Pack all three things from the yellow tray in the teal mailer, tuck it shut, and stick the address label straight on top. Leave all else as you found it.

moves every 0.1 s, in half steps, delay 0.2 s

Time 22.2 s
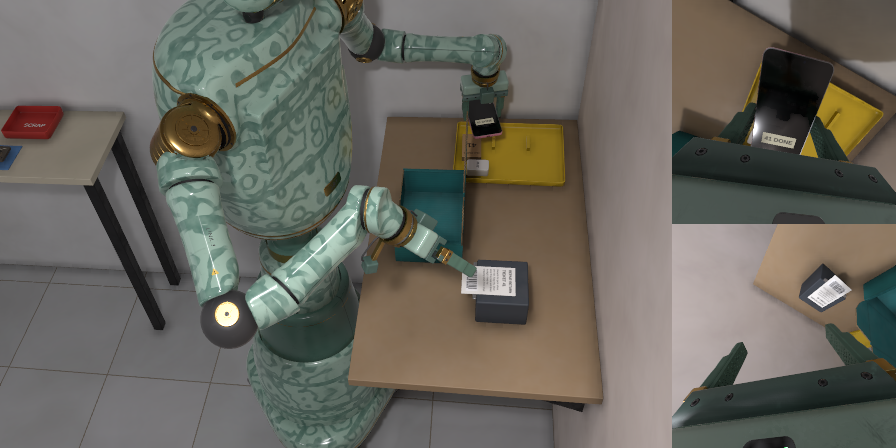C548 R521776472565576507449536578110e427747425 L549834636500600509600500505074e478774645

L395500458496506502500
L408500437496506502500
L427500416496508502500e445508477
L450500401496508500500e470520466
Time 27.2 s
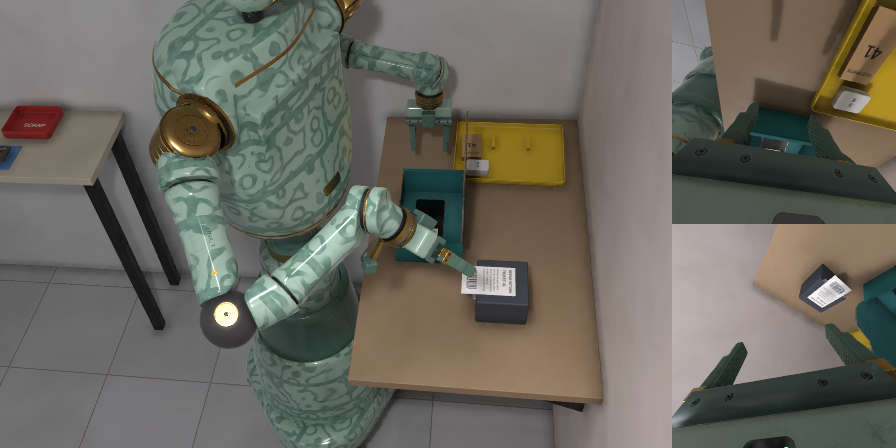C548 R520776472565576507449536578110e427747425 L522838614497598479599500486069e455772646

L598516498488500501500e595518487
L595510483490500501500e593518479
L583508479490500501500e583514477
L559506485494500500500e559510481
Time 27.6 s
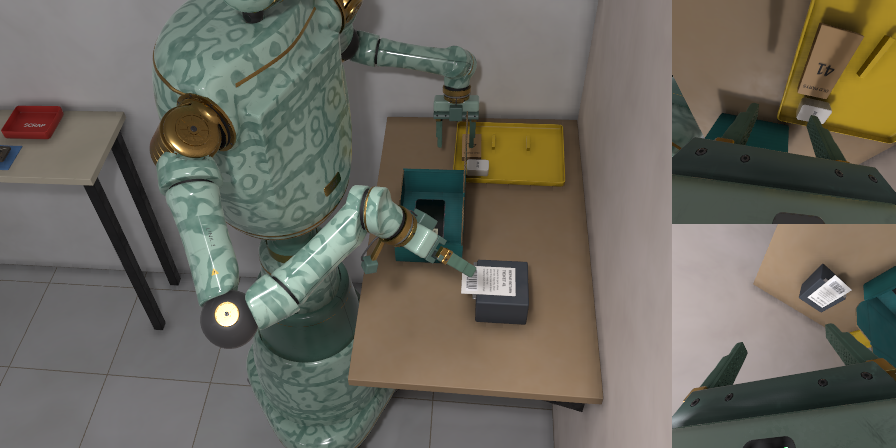C548 R521776472565576507449536578110e427747425 L541842616495595469599500485069e474775644

L535502490496500500500
L518500495
hold
hold
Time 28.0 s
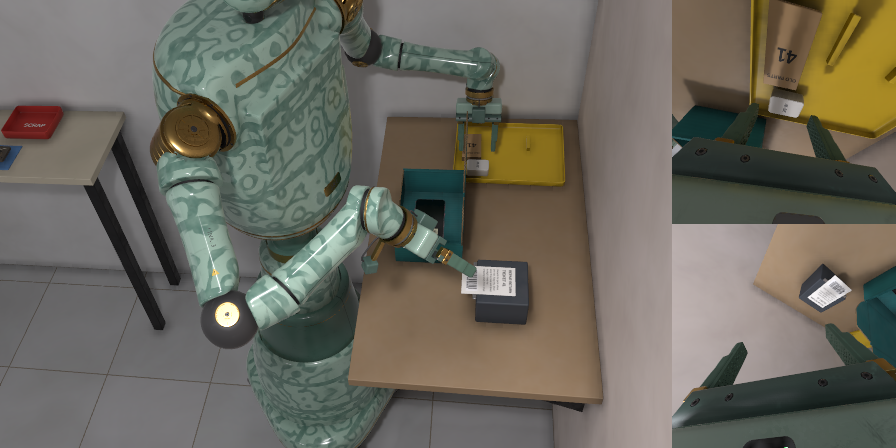C548 R520776472565576507449536578110e427747425 L550843613495594466599500485069e483777641

hold
L500512494500498500500
L501524488
L503538482500496500500
L503544482
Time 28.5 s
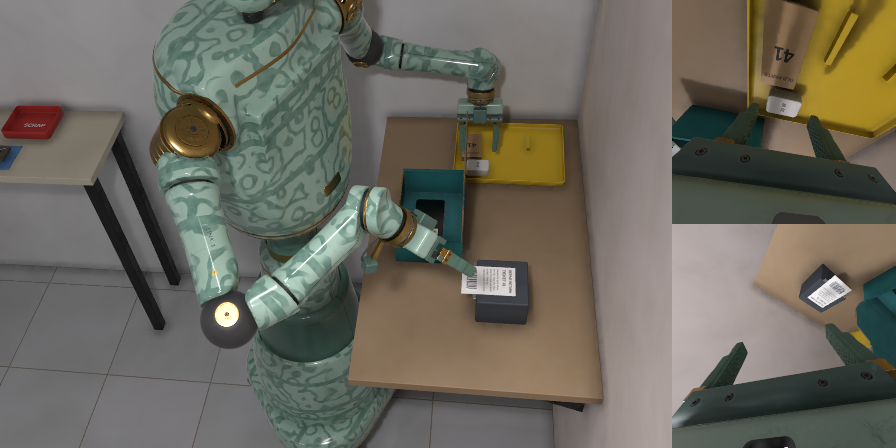C548 R520776472565576507449536578110e427747425 L550845613495594466599500486069e483778639

L499542484
L499530488
L498516492
hold
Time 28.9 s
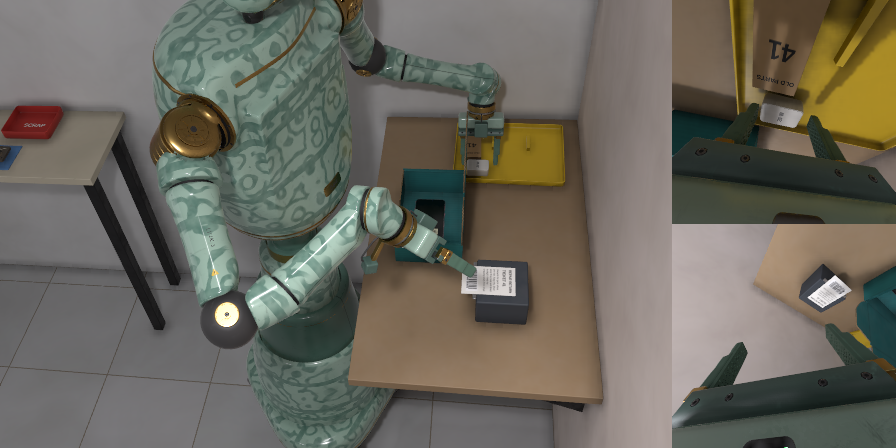C548 R520776472565576507449536578110e427747425 L551854609495594466599500487069e485780634

hold
hold
L500500502500500500495
hold
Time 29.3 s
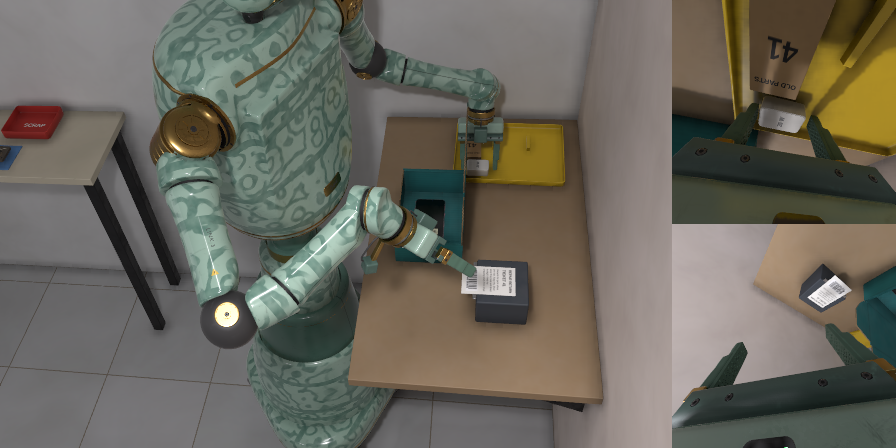C548 R520776472565576507449536578110e427747425 L551855608495594466599500487069e485781634

L500500500500500500495
hold
L500498500500500500495
hold
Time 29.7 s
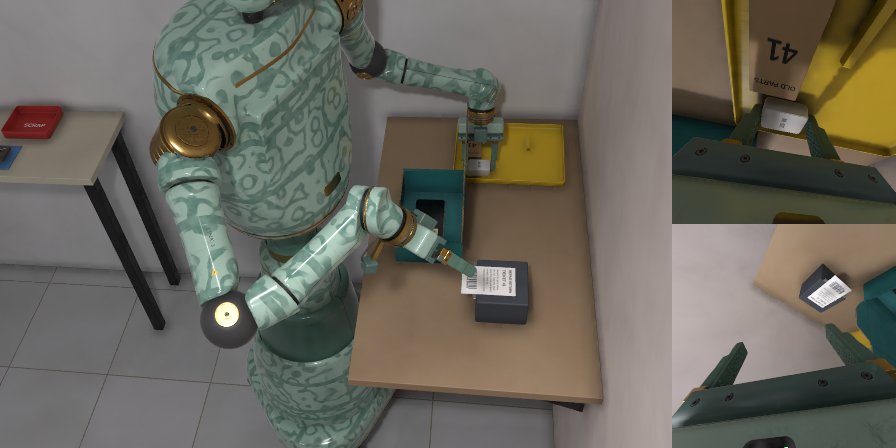C548 R520776472565576507449536578110e427747425 L551855609495594466599500487059e485781634

L500498500500500500495
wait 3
L500486500
L500470500
L498442502e487490521
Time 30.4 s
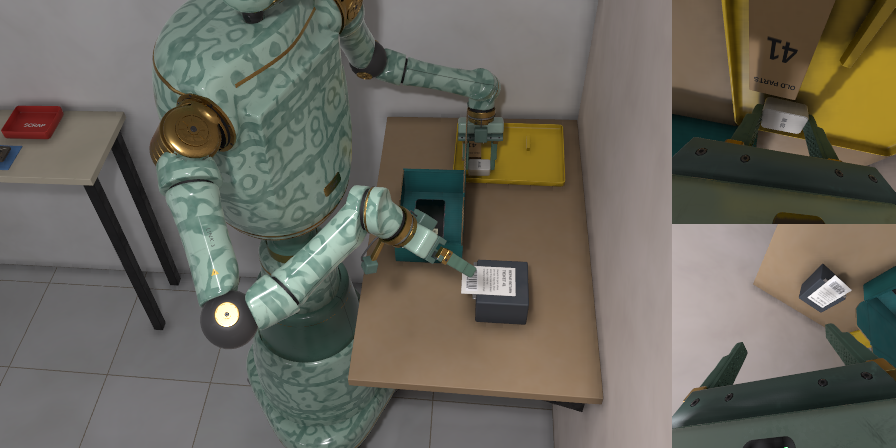C548 R520776472565576507449536578110e427747425 L551855608495594466599500487055e485780635

L496420502
L481410511500500500500
L459414524
L432444540e433468548
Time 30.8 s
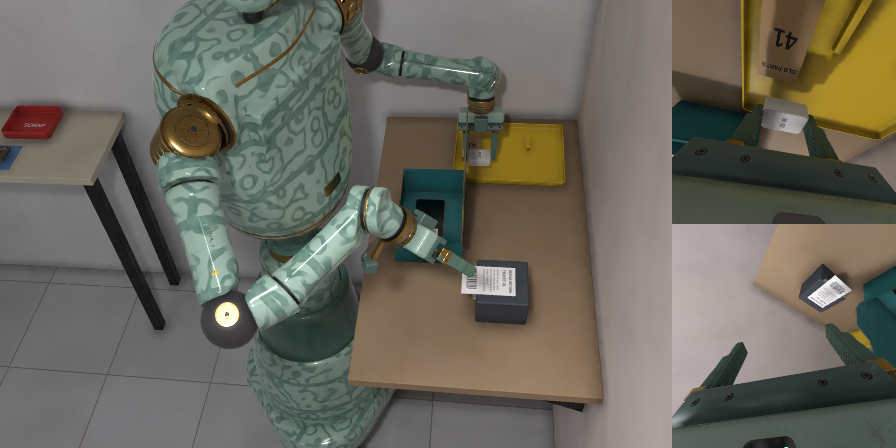C548 R520776472565576507449536578110e427747425 L550842609496594466599500488055e481777641

L409476547e410476531
L396496530e399482514
L396500500500502500500e402486502
L413500455e423498484
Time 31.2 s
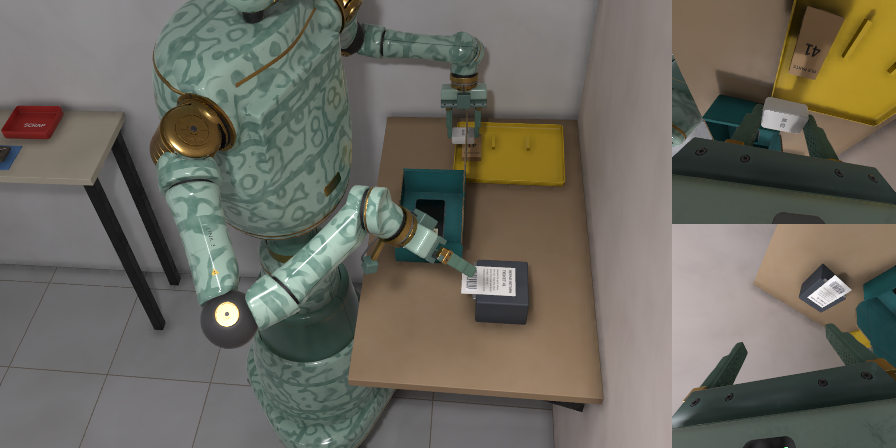C548 R520776472565576507449536578110e427747425 L535832617496594466599500488055e464771649

L435500418500502502500e450510473
L452500395e472520466
L460500390e482526459
L466498390e489530455
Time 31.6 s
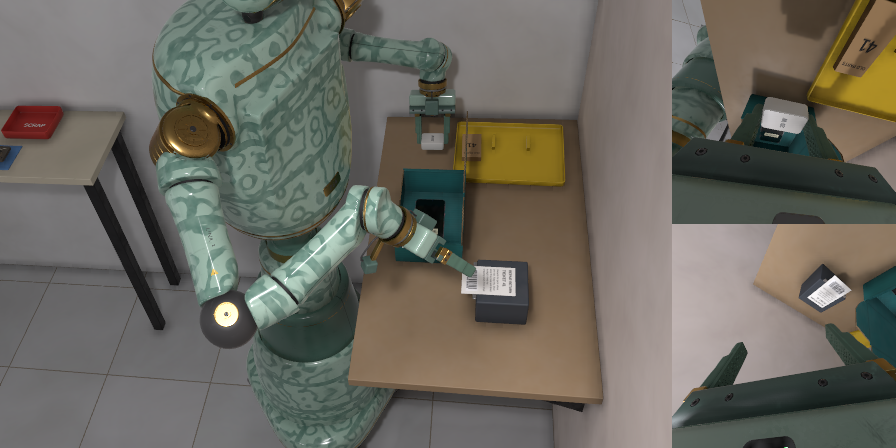C548 R520776472565576507449536578110e427747425 L519832605496594466599500487055e452773644

L472498389e497532448
L484500387e511538441
L493500384e522542435
L506502386e532542426
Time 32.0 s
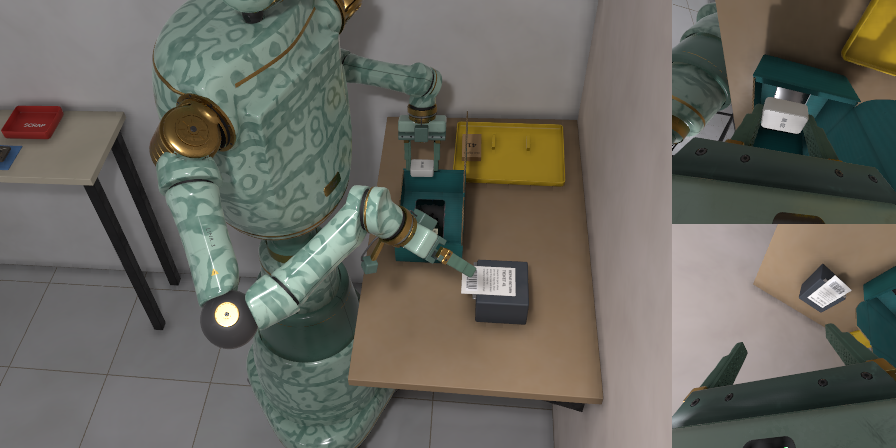C548 R520776472565576507449536578110e427747425 L512832582496594466599500487055e451780633

L512510391500502500500e536538424
L512544421e525524441
L508578456e510514461
L501582484498500500500
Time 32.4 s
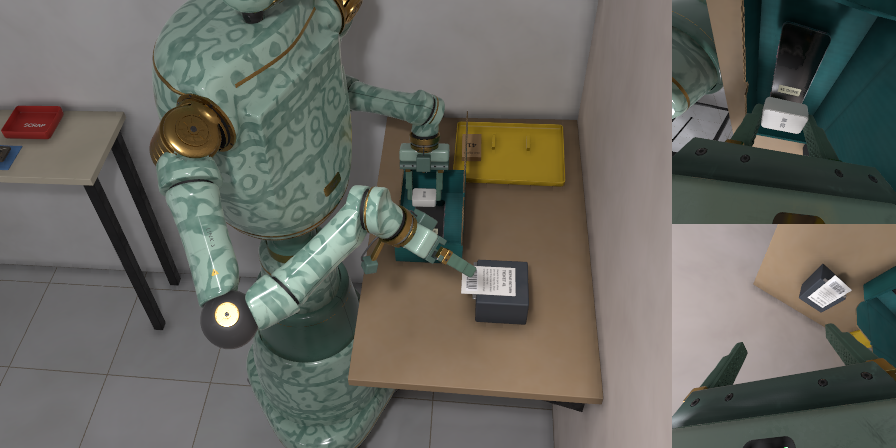C548 R520776472565576507449536578110e427747425 L513834559495594467599500486055e458787618

L500568498
L498548504
L500532504
L500516502
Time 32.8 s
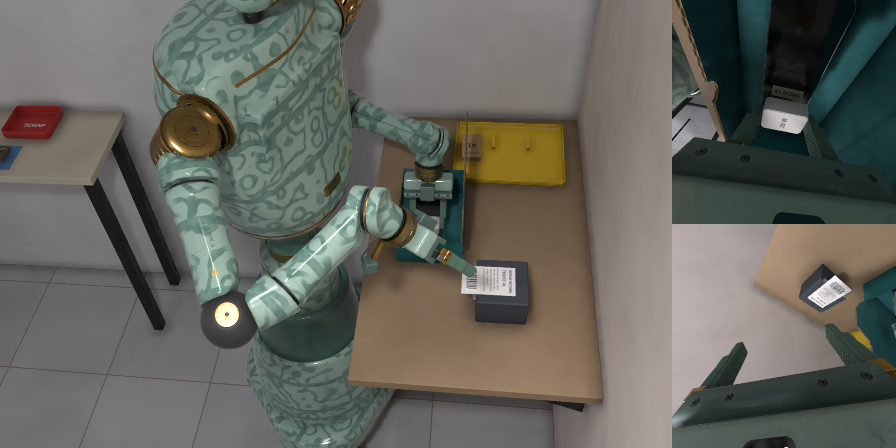C548 R520776472565576507449536578110e427747425 L514850555495594466599500485055e459788615

hold
hold
L498500502500500500514
hold
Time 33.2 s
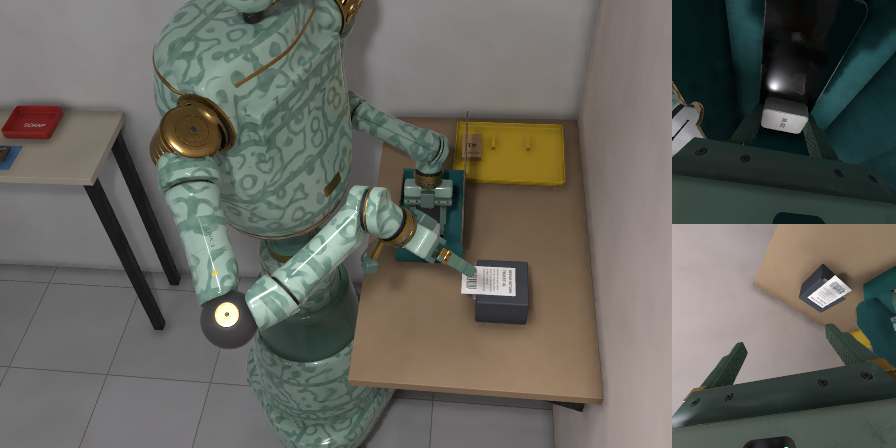C548 R520776472565576507449536578110e427747425 L514853555495594466599500486055e459788615

hold
hold
L500496500
L500486500
L500470500
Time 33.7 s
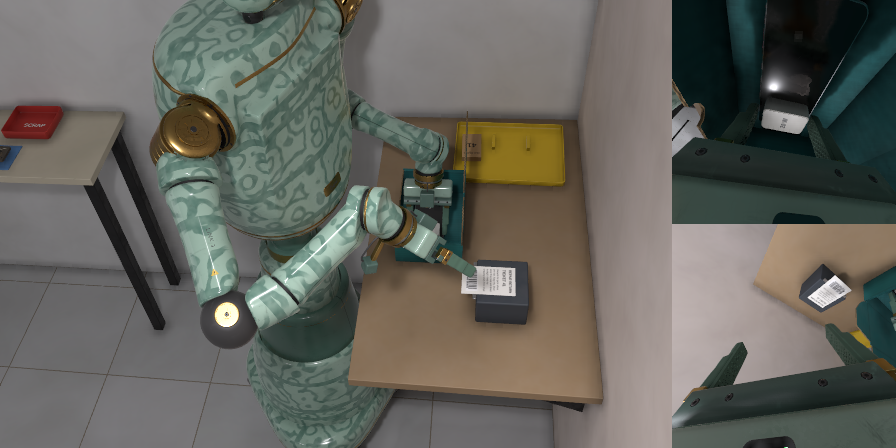C548 R520776472565576507449536578110e427747425 L514853555495594466599500486069e459788616

L500442500e492498500
L500420504500500500496e492498502
L498416530504500500500e493492518
L497428560506500500495e494486540
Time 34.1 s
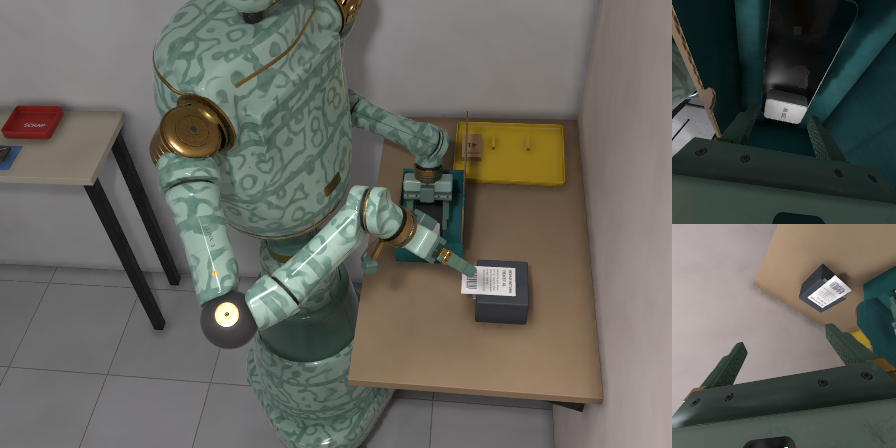C548 R520776472565576507449536578110e427747425 L514844555495594466599500486068e458788616

L499452590508500500500e489478559
L500472608510500499500e486472569
L505482616512500499500e488466571
L511486618514500499500e492462569
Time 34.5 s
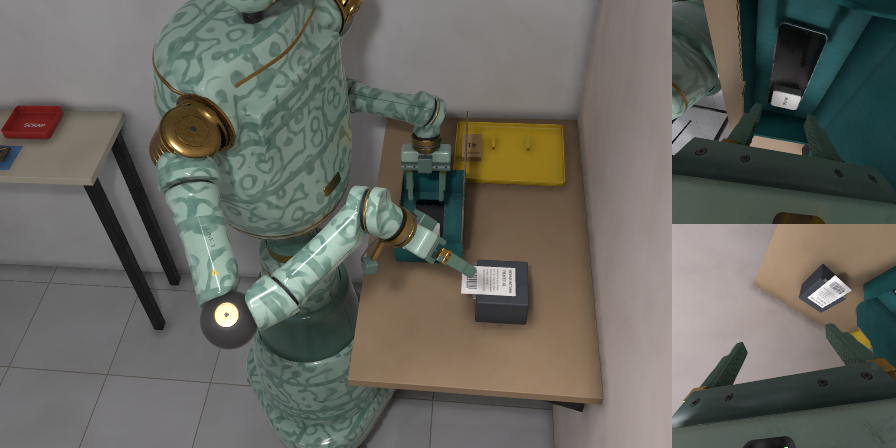C548 R520776472565576508449536578110e427747425 L514831569496595470599500486060e455783627

L517486617514500499500e498462564
L522488615512500499497e499464558
L528490615512500499497e505466552
L536496612514500497500e510472541
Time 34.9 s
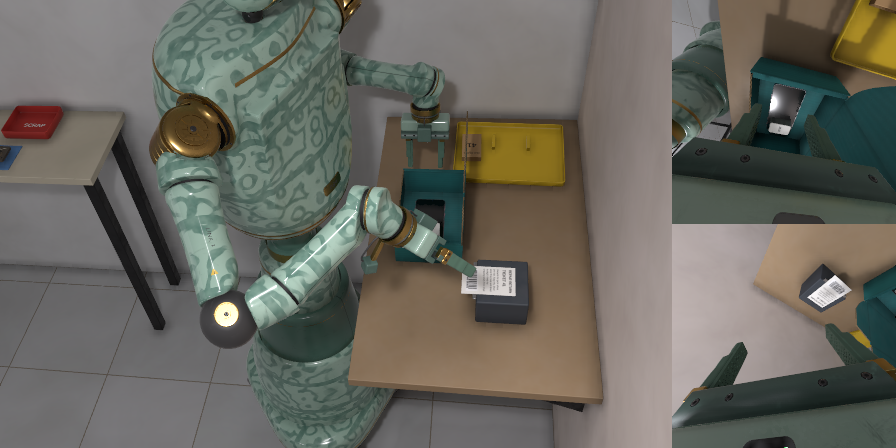C548 R520776472565576507449536578110e427747425 L516828594497598479599500486060e454776640

L550508603514498497500e526484529
L565522590514498497500e545498515
L580538570514500497500e562512501
L587548553514500497500e573520486
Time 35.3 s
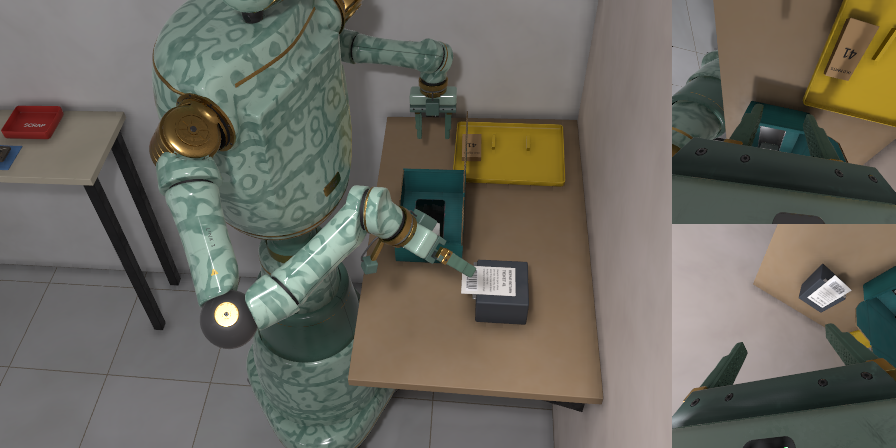C548 R520776472565576507449536578110e427747425 L525828616498599488599500487057e460772647

L588552539512498497500e577522478
L578548528512500497500e573518476
L559536519510500497500e555512481
L537522512e535506486
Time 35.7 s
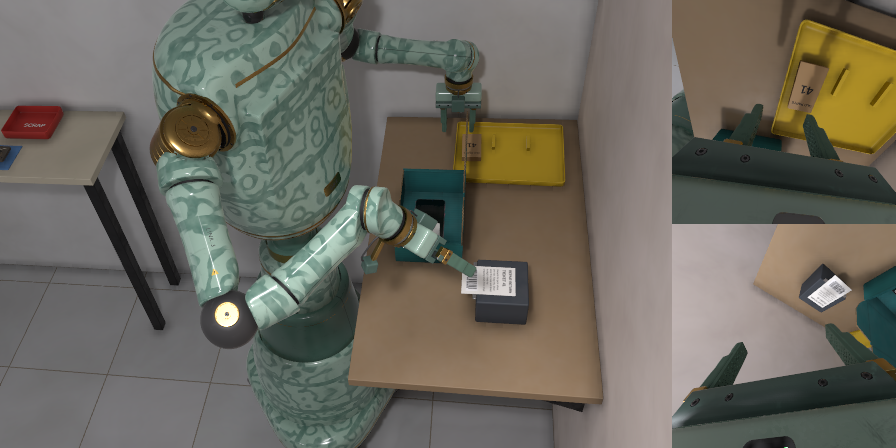C548 R521776472565576507449536578110e427747425 L543838627499600496599500487057e475776644

L516510503
hold
hold
hold
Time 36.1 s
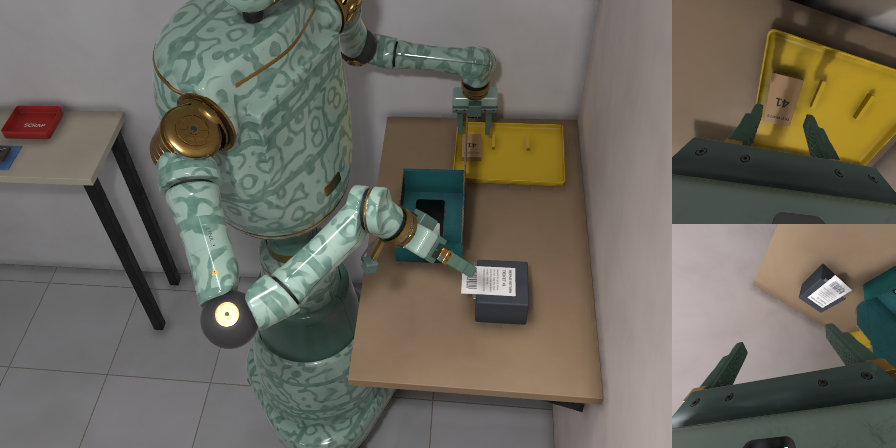C548 R520776472565576507449536578110e427747425 L550842629500600499599500487057e479776642

L500500500
hold
L498504500
L498512498
L496524498500498500500
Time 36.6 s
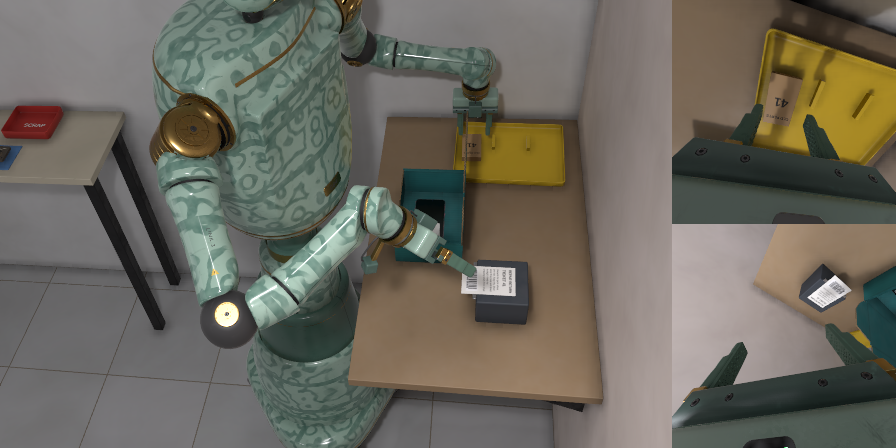C548 R520776472565576507449536578110e427747425 L550843629500600500599500487057e479777642

L494536498
L494544498500498500500
L496542498
L498534500
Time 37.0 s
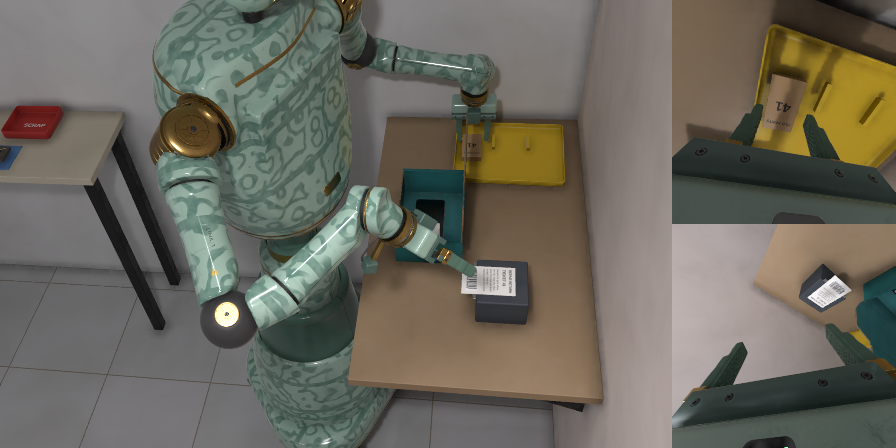C548 R520776472565576507449536578110e427747425 L549850629500600499599500488057e479778640

L498526500
L500516500
hold
L500502500
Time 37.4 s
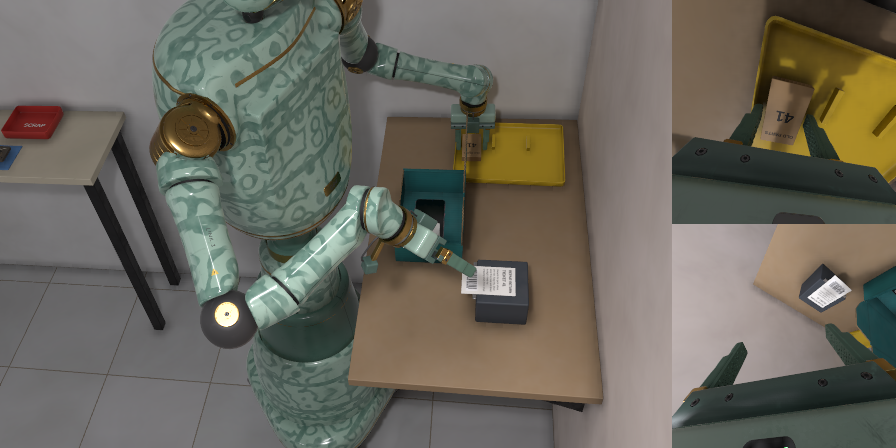C548 R520776472565576507449536578110e427747425 L549856629500600499599500488057e480779638

L498500500500500500496
hold
L500498500500500500496
L500500500
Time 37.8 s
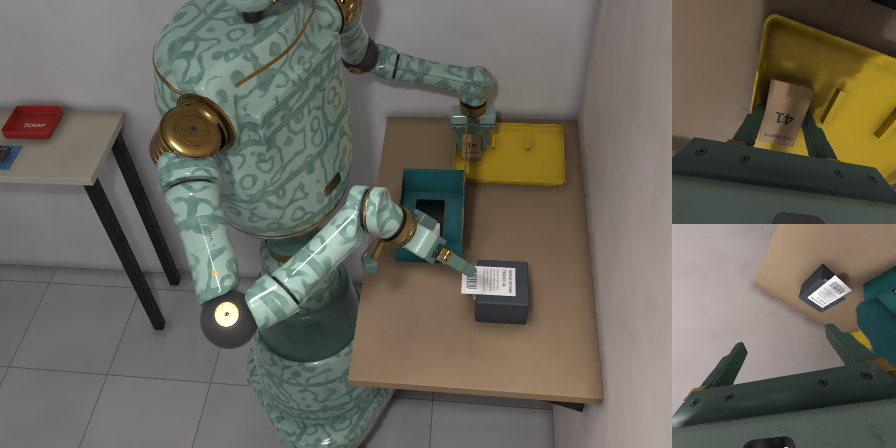C548 R520776472565576507449536578110e427747425 L548856629500600500599500488053e480779638

L500500500500500500496
hold
L500500500500500500496
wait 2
L500488500500500500506
L500472500
L498448502e491494513
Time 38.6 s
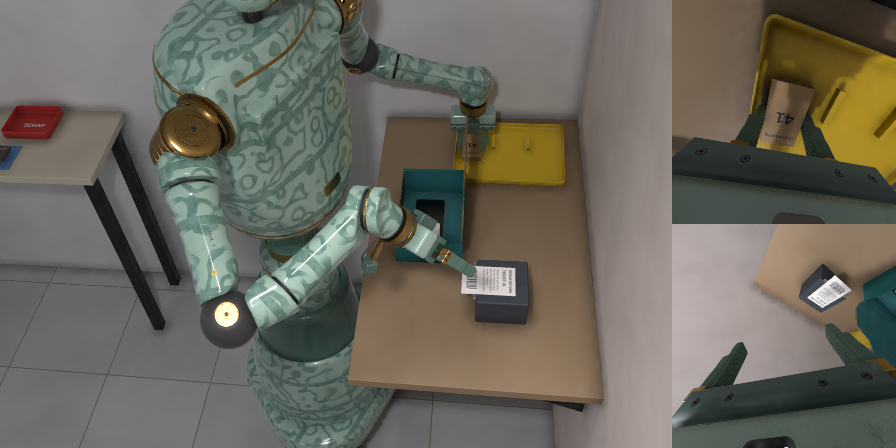C548 R520776472565576507449536578110e427747425 L549856629500600499599500488049e480779638

L498426500
L486412497
L472410496
L439432489e447482527
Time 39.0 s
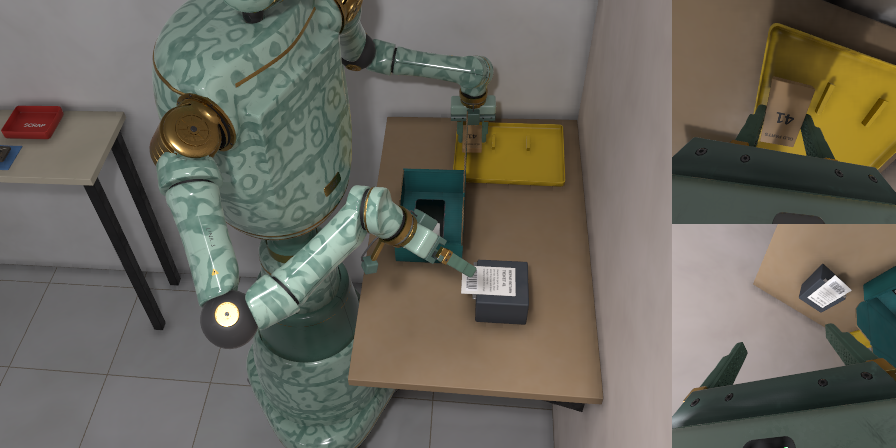C548 R520776472565576507449536578110e427747425 L548844628501600500599499488049e477776642

L411460481e423488514
L398482466500502502500e414492503
L403490451e424492494
L424496430e445504481
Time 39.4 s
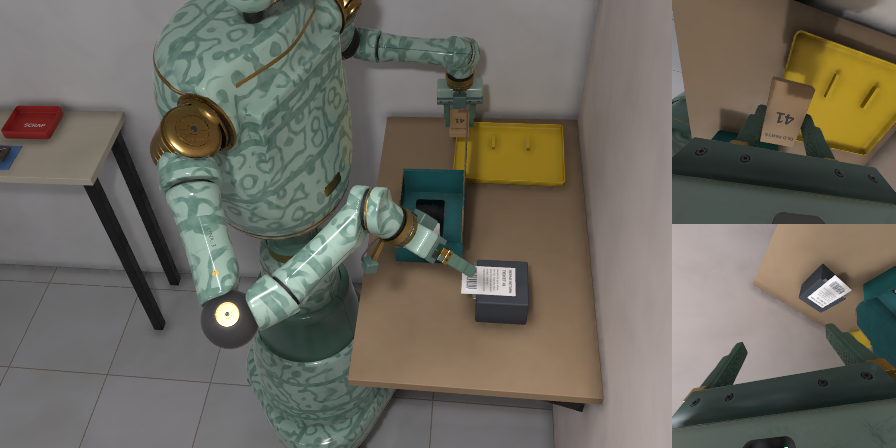C548 R521776472565576507449536578110e427747425 L534831626501600500599499488049e463773646

L443498411e468516470
L462502398e492528458
L472504393500502502500e505534450
L478504391e511538441
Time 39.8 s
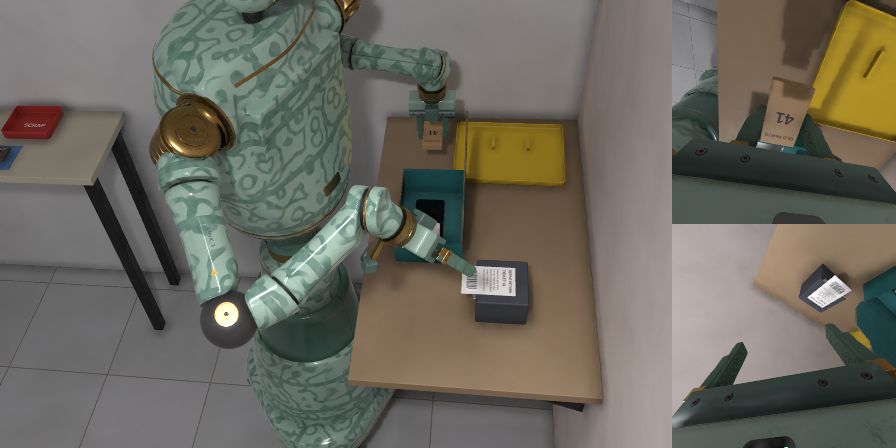C548 R520776472565576507449536578110e427747425 L520830610500600500599500488049e455776640

L482506393e510538435
L494516396498502500500e518538431
L507530403
L508558437
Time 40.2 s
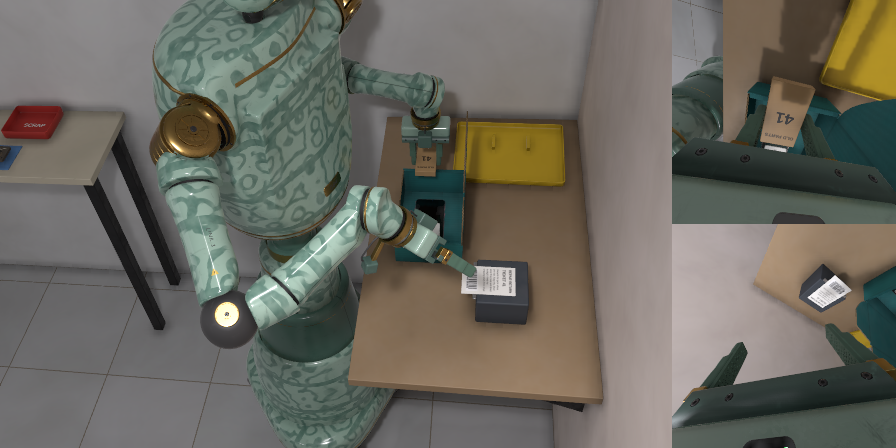C548 R520776472565576507449536578110e427747425 L515832587500600500599500487049e457784627

L505582474
L502580498
L500562504
L500542504
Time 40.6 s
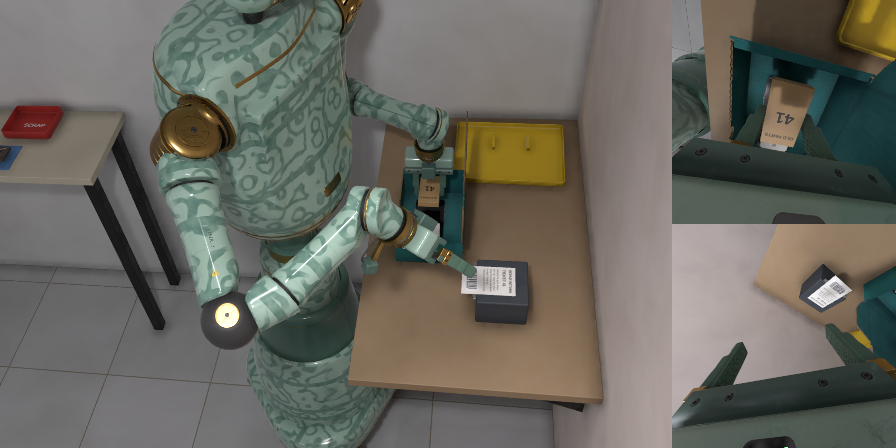C548 R520776472565576507449536578110e427747425 L517845576499600500599501486049e462787623

L500528502
L500514500
hold
L498500502
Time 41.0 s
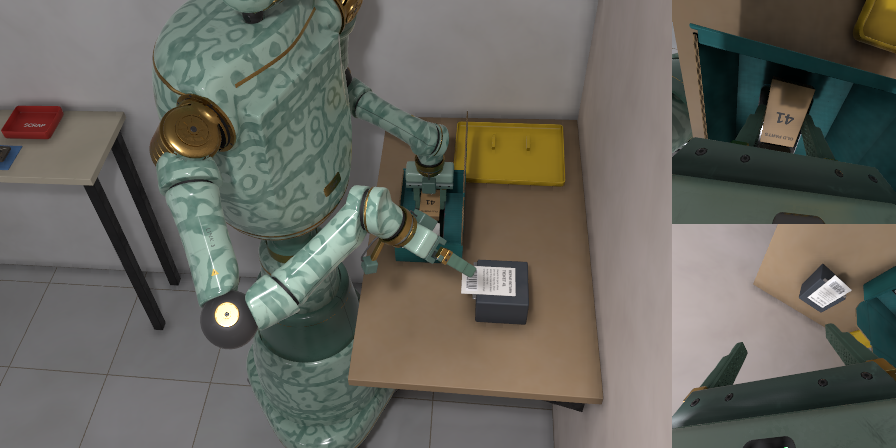C548 R520776472565576507449536578110e427747425 L517854576500600500599500486049e463786623

hold
L500500500500500500514
L500500500
hold
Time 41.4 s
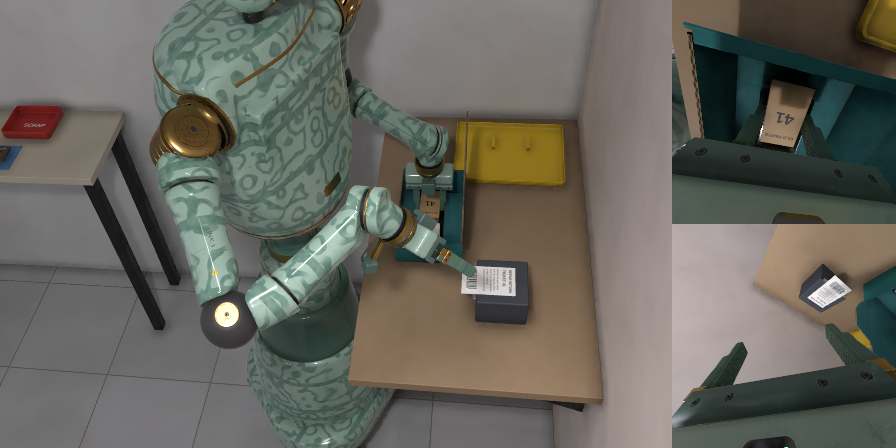C548 R520776472565576507449536578110e427747425 L517854577500600500599500486049e463786624

hold
L500496500
L500486500
L500472500
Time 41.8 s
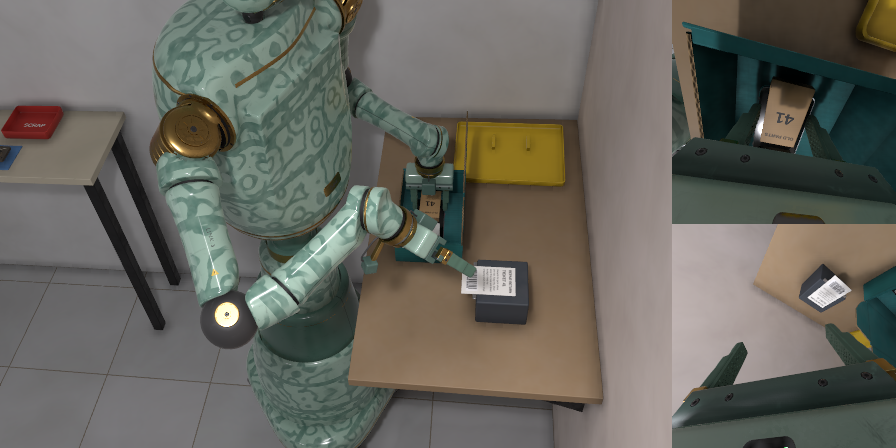C548 R520776472565576507449536578110e427747425 L517854576500600500599500486063e463786624

L498446500
L498424504500500500496
L499412520e482498497
L500412540502500500496
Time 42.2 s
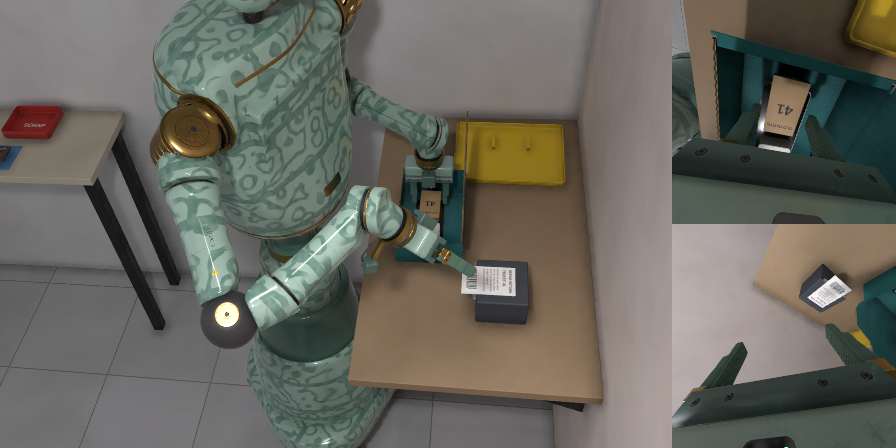C548 R520776472565576507449536578110e427747425 L517843577500600499599500486058e462786624

L498428568
L499446590500500500496
L499460596
L499466588500500502496e483466553
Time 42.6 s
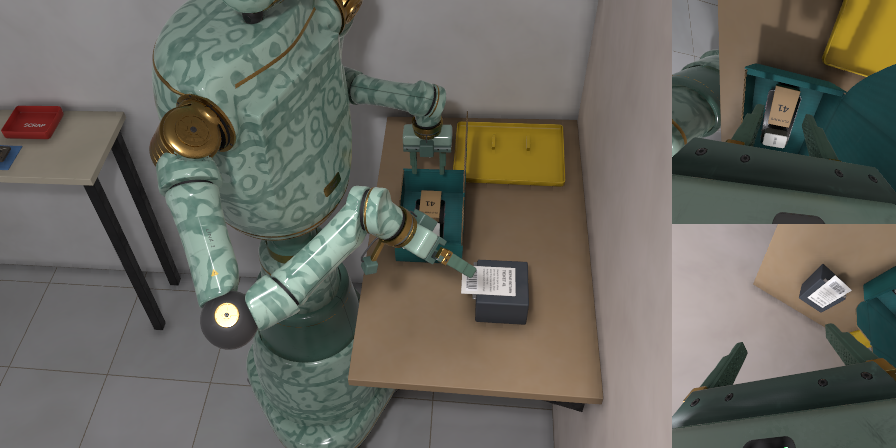C548 R520776472565576508449536578110e427747425 L517828589500600500599499486050e457783630

L499476560
L500484538502500500496
L499492518
L500496506500500500496
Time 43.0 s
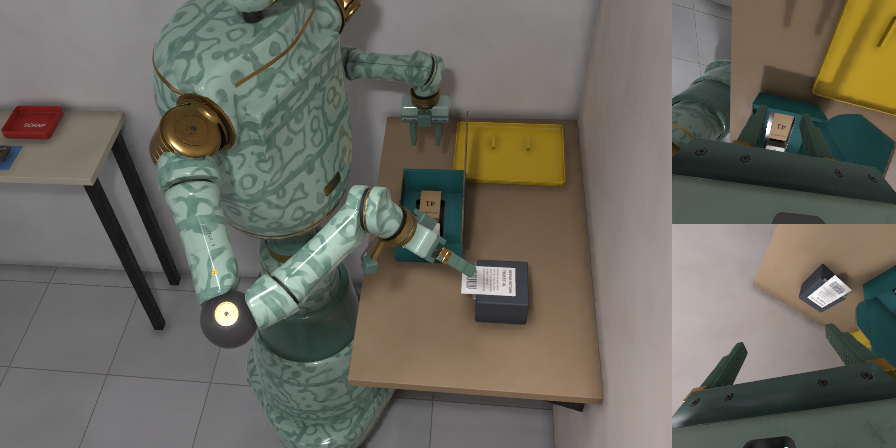C548 R520776472565576507449536578110e427747425 L517823603500600500599500486042e454777639

L500500502500500500500
L500500500500500500496
hold
L500500500500500500495 B500500501
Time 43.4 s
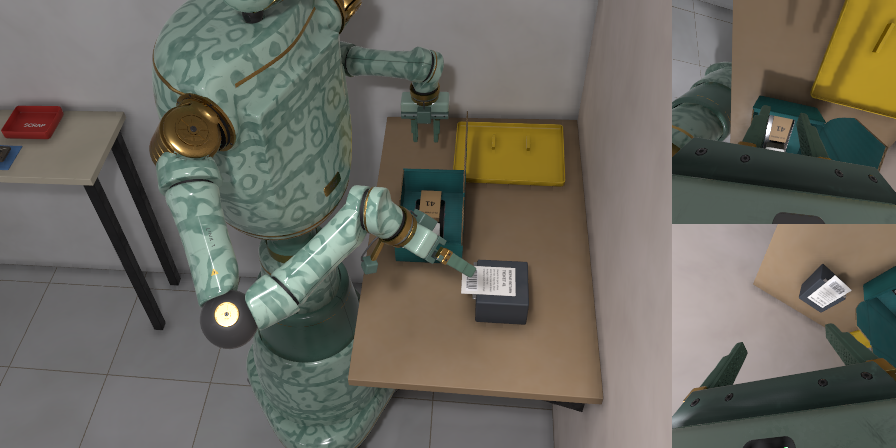C548 R520776472565576507449536578110e427747425 L517822604500600500599500486034e454777639

L500500500 B497497507
B492491517
B486484529
B481479540
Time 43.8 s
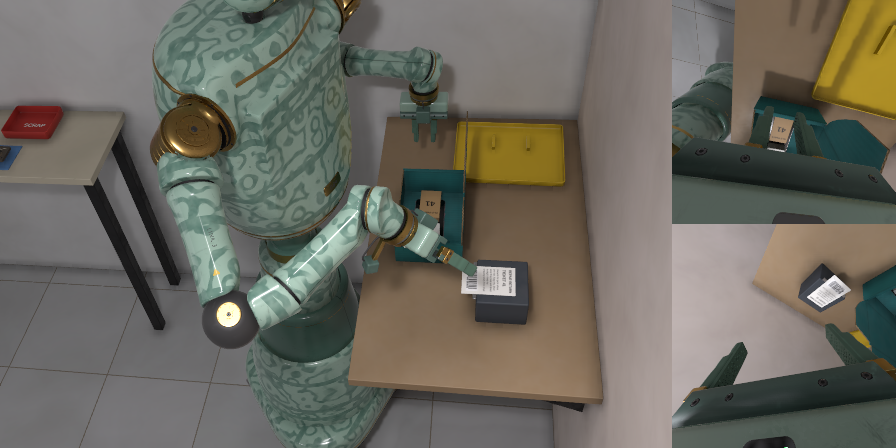C548 R521776474564576509447536577110e428747425 L514823605500600500599500488029e450777639

B477474549
B474470556
B471467562
B470466565
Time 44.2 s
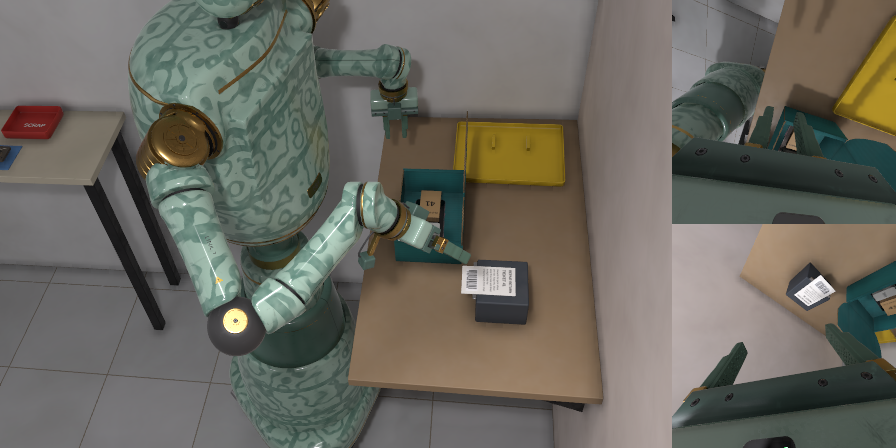C548 R517776482563576517437536569110e432747420 L492823611500600499600500502029e425777636

B470465565
B471466563
B472468560
B475472554
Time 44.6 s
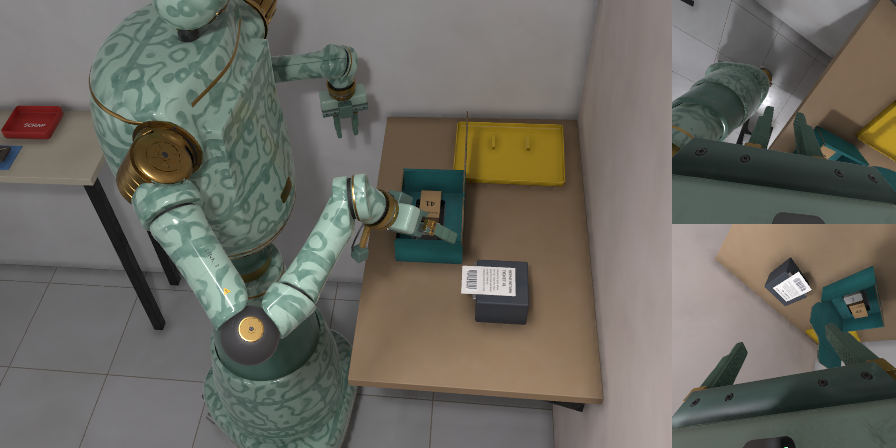C548 R509776492558576529425536556110e438747416 L461822614500600499598500521029e390777626

B478476547
B482480537
B488486526
B494493514
